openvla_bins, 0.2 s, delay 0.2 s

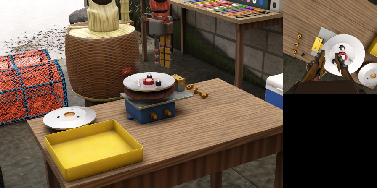R 80 -120 1695, 5 92 38, -59 33 -73, 34. Base. Camera 727, -4 -93 -37

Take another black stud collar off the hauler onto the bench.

126 139 123 129 136 132 66 128 128 128
